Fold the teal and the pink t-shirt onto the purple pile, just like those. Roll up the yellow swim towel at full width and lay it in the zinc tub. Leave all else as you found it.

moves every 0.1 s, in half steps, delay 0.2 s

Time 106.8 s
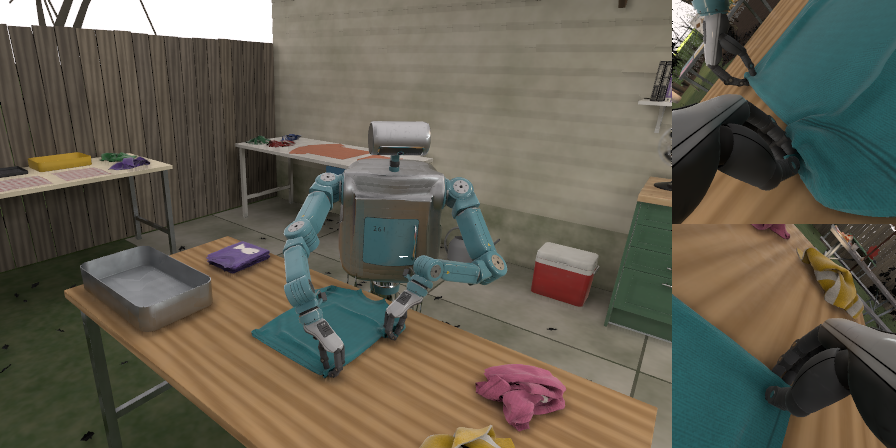C521 R503691488500600500571500429009t515536623i521559625m504561625e478631573 L552691530500600500579500562003t516458622i520442624m504439624e634658578

Lt500497499i500503499m500502499
Ri500497499m500498499
Li500503499m500502500
hold
Rm500499500 Lt500497499
Lt500496499
Li500504500
Lm500502500
Ri500496499 Li500504499
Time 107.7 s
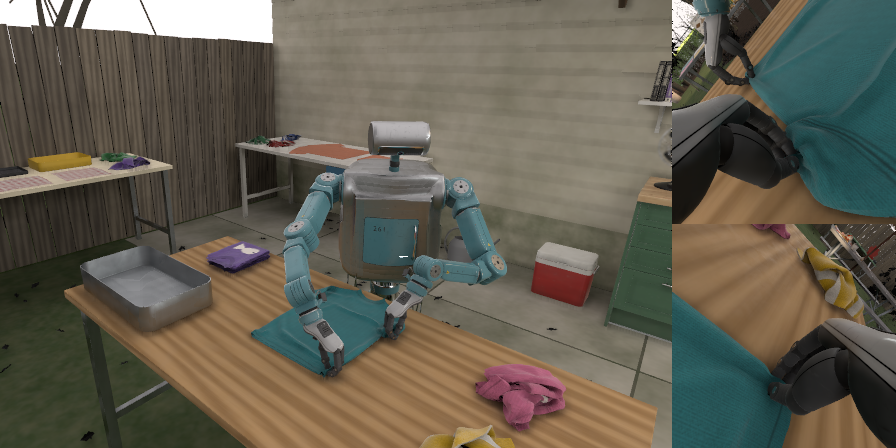C521 R503691488500600500571500429002t516540622i521556624m504558624e478631573 L552691530500600500579500562001t516457622i521442624m504441624e634658578

L499502502t500495498i500505498m500503499
Rt500505499
hold
Rm500498500
Rt500506499 L501500498
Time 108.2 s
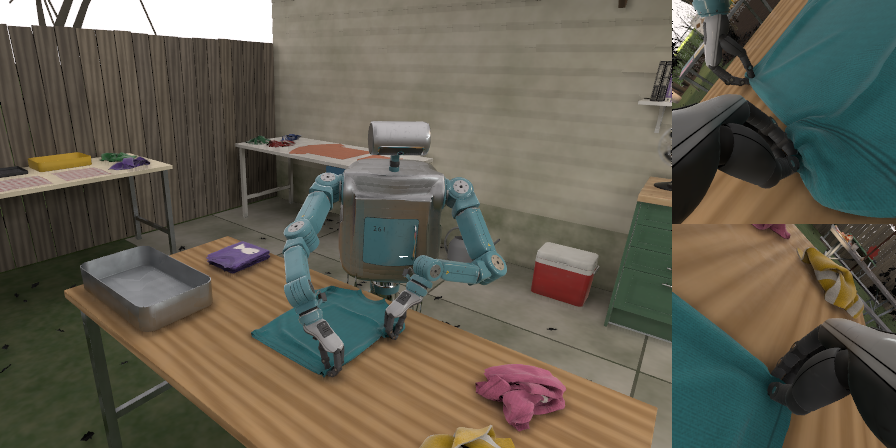C521 R503691488500600500571500429002t516540623i521556624m504558624e478631573 L552691531500600500579500562000t516458622i521443624m504442624e634658578

R500500500t500506498i500496499 L505494497
R500498500t500507498i500495499m500497499 L512486495
R500494500 L517474492
R500488500 L521466492
R499484502t501508497i499494498m500497499 L516460494
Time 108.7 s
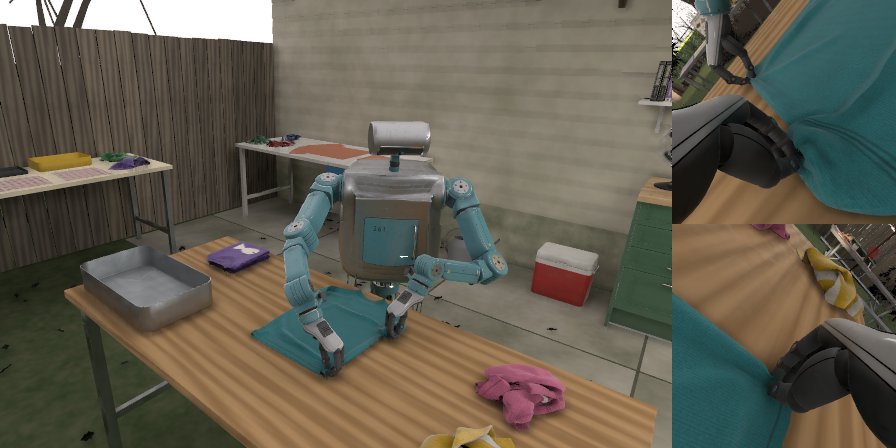C521 R503691488500600500571500429001t516540623i521555625m504557624e477631573 L553689530500600500579500562000t516458622i521443624m504442624e635657578

R498482501499500498500 L506454500
R493482502497500497500 L494450507497502497500
R492480506493500494500 L483450514495502494500
R489480509492500491500 L475450520493504494500e482476478
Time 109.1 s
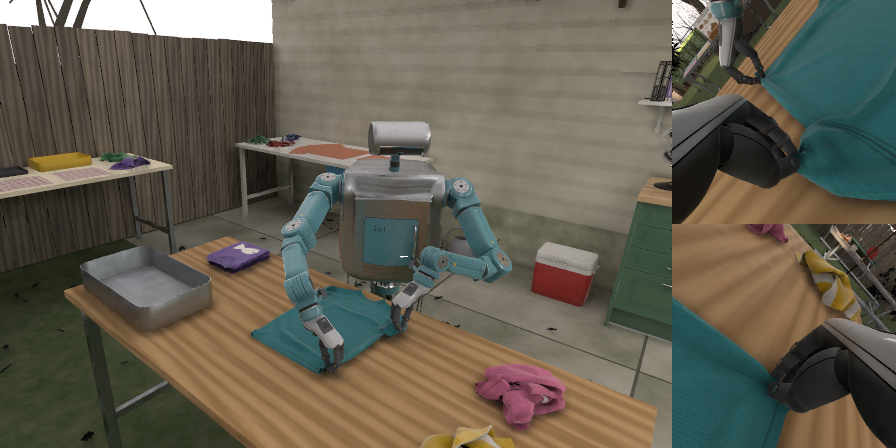C521 R502687488501600500571499429001t516540623i520555625m504556624e474630574 L556680529500600499579500562000t516458622i521443624m504442624e636653575

R486480511492500491500 L472454523492504493500e478476477
R486482511490500491500 L472462525492504493500
R488486513491500489500e458506523 L469468526493504494500
R486488512491500489500 L465472527493504494500
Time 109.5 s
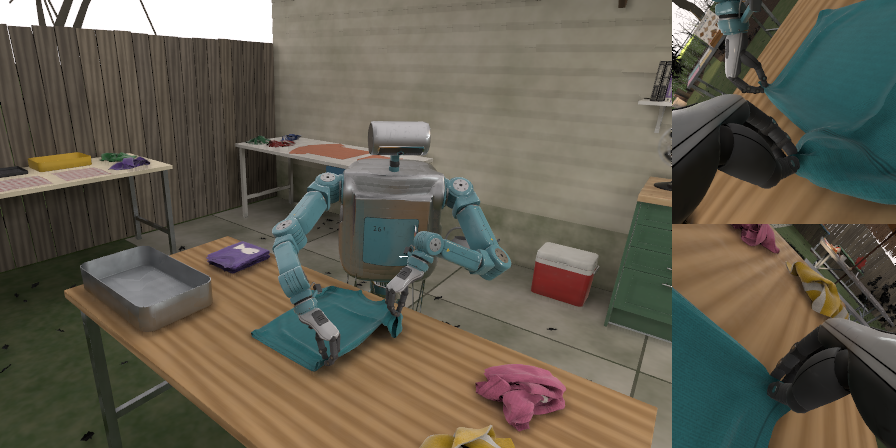C521 R500683490506600494571492430001t516540623i520555625m504556624e464632578 L551670533504600494580500559000t516458622i521443624m504442624e632649571

R483488514490500491500 L462476528493506496500
R483490514491500489500 L462478530493506496500
R483490514489500488500 L461480532493504496500
R483494514491500489500 L459486532493504496500
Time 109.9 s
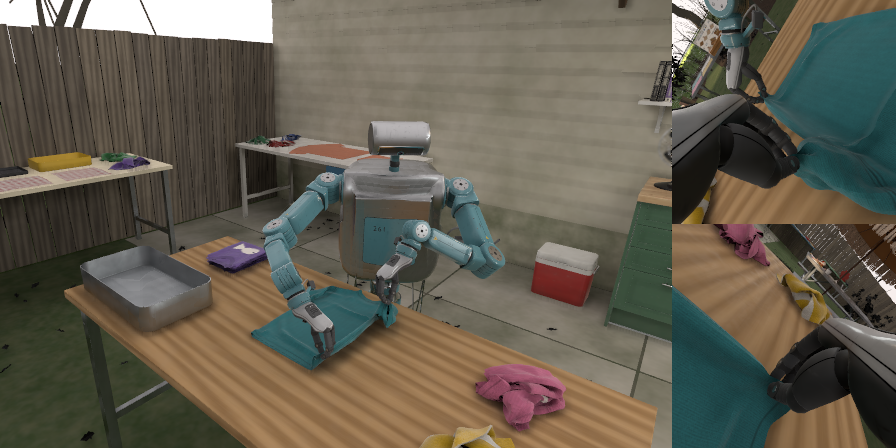C521 R497680492513598487570481431001t516540623i520555625m504556624e457634584 L544664539508599488583500556000t516458622i521443624m504442624e624646568

R483494514492500491500i500494498 L462492528495504496500
R489494509493500494500 L472494523497504497500
R491498508495498494500 L481496515
L489498507498502499500
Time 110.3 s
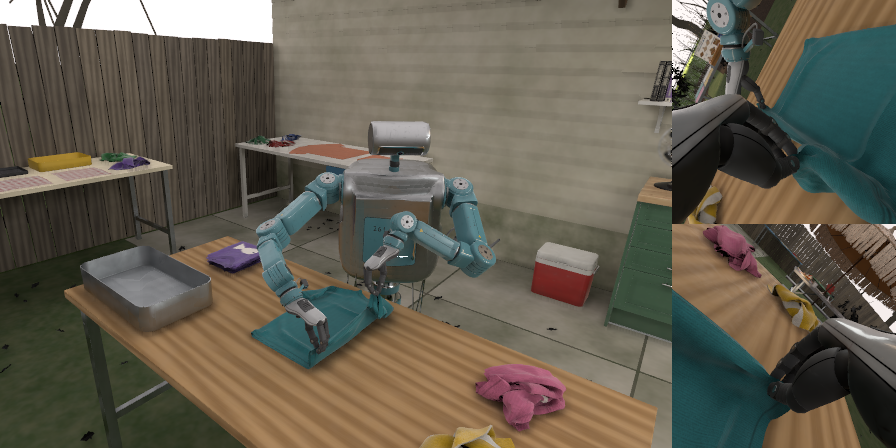C521 R494679495520596480568472432001t516540623i521555625m504556624e451637589 L536662545511598483584500554000t516458622i521443624m504443624e617645567

hold
hold
hold
hold
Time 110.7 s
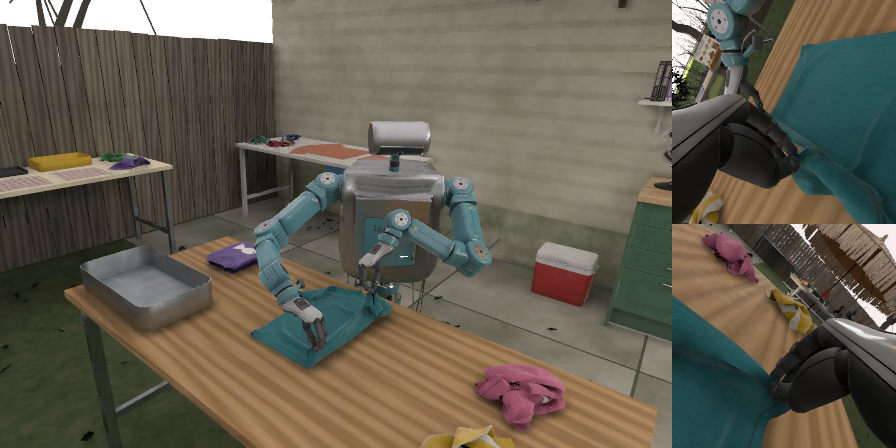C521 R494678496522595479568469433001t516540623i521555625m504556624e451637590 L534661547511598482585500553000t516458622i521443624m504443624e615645567

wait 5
R497500503496500499500 L494502507
R494500507495500496500 L486502512499500498500
R489502509495500494500 L477504520495502496500
R486504511494500492500 L470506524495502496500
R484506512492500491500 L466512530495502496500
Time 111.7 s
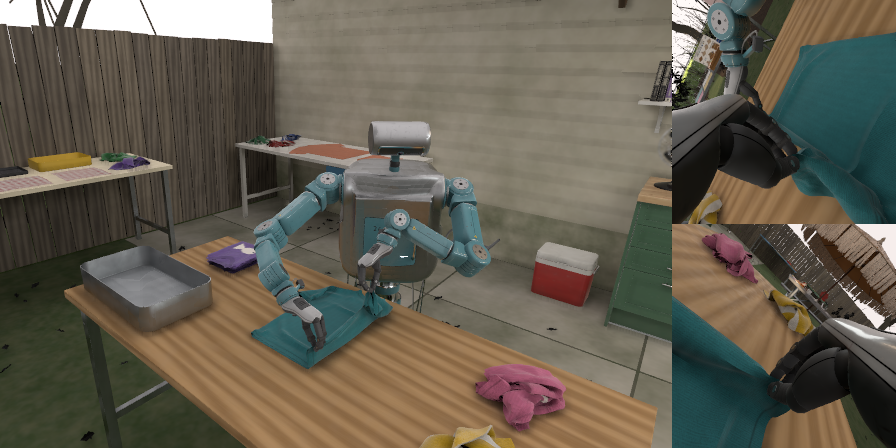C521 R493678496523594477567467434001t516540623i521555625m504556624e449638592 L532661548512598482585500553000t516458622i521443624m504443624e613645567

R483506514490500491500 L464514531493502496500
R483508514492500491500 L466518532493502496500
R483510514492500491500 L466520530494504498500e473490500
R486508511492500491500 L469520526494504498500e479480494
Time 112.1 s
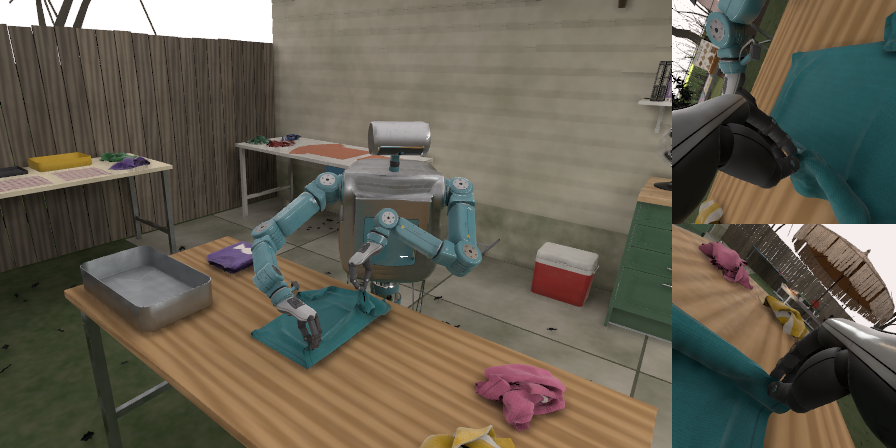C521 R490679499529591471565459436001t516540623i521555625m504556624e447642597 L525664554514596477586500552000t516458622i521443624m504443624e605645568

R488510511492500493500 L472522525495502496500e478474491
R488510511493500494500 L472526523497502497500e476480495
R486512511494500492500 L474528524496502499500e477502508
R487514509494500492500 L477532522496502499500e476518516
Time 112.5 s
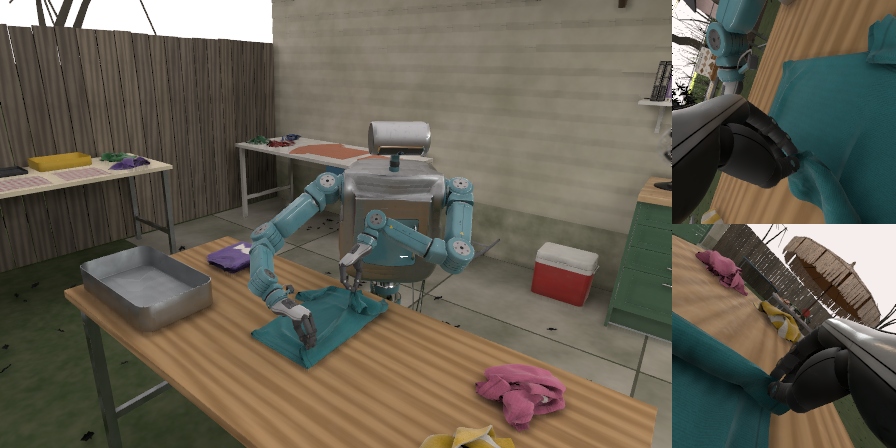C521 R487682501535587466562451439001t516540623i521555625m504556624e446646601 L518669560516595472587500550000t516458622i521443624m504443624e600641567

R489516509493500494500 L477538520497502497500
R491516510493500494500 L478540518496502499500
R491516508493500494500 L480542519496504499500
R492516506 L483540516
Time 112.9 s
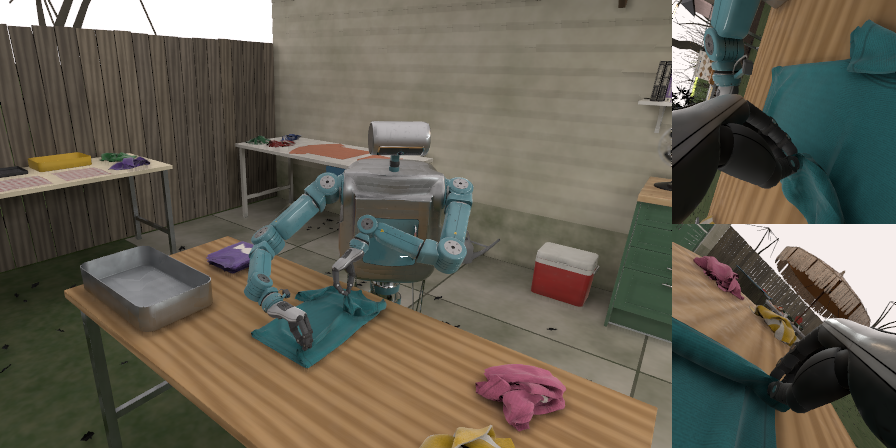C521 R485684503539584462559445441001t516540623i521555625m504556624e446650604 L513677564517594469587500549000t516458622i521443624m504443624e596645571

R494514505497500497500 L486538511498502499500
R497510503497500497500 L491528508
R497508503 L496520507
hold
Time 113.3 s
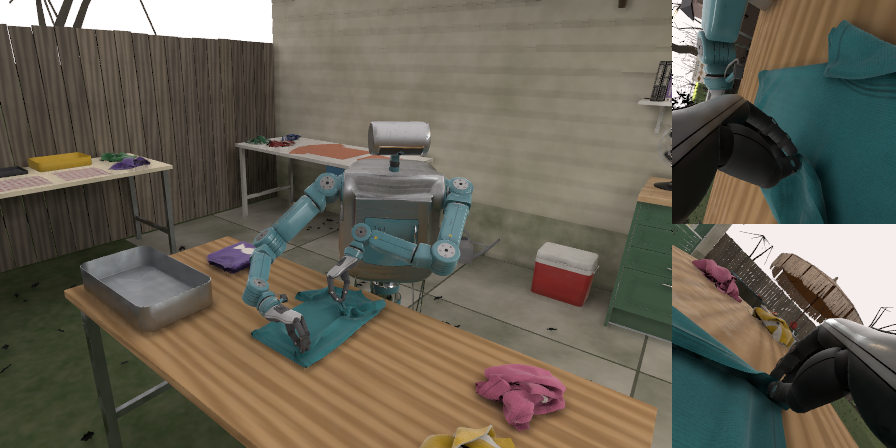C521 R483687504541582459558442443001t516540623i521555625m504556624e447652606 L511684567517593467588500547000t516458622i521443624m504443624e593648573

R500502500
L500500500
hold
hold
hold
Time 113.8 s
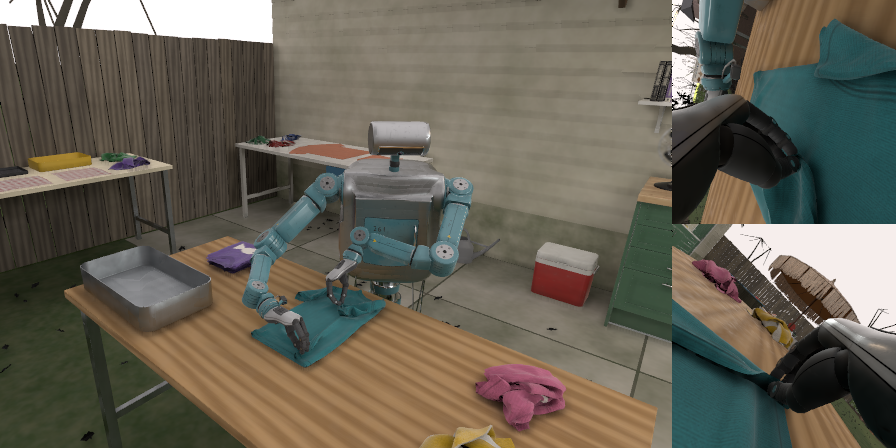C521 R483688504541581459558442443001t516540623i521555625m504556624e447653606 L510686568517593467588500547000t516458622i521443624m504443624e593648574

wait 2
Rt500506498i500495498 L500502500
Rt500505499i500496499m500499500
R498500501t500504499 L501502498t500496499i500504499m500501500
R497498503502500501500t500501500i500499499m500501500 L501502498t500501501i500501500m500499501
R497498503t500494501i500504500m500504500 Lt499509502i500495501m500495501
R495498503501500502500t500493501i500506500m500505500 Lt499512502i500494501m500495501
